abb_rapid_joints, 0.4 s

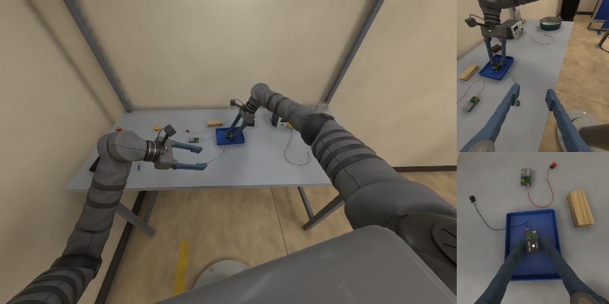R joints 74 27 -74 40 132 -92 128, 708 -217 23, 4 52 -86, 100 -7 0, 39. L joints 31 19 -27 117 -147 103 -71, 486 -18 132, 16 -77 -62, -98 -4 -20, 60. Camera 96 -22 576, 65 -18 -74, -27 -96 0
T_ROB_R: MoveAbsJ [73.7,27.2,-74.1,40.0,132.3,-91.6,127.6], vmax, fine, tool0;
T_ROB_R: g_MoveTo 38.6;
T_ROB_L: MoveAbsJ [31.2,18.7,-26.7,117.2,-146.8,103.5,-71.1], vmax, fine, tool0;
T_ROB_L: g_MoveTo 60.0;

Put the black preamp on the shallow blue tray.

T_ROB_R: MoveAbsJ [74.7,28.6,-74.0,42.2,132.9,-92.8,129.5], vmax, fine, tool0;
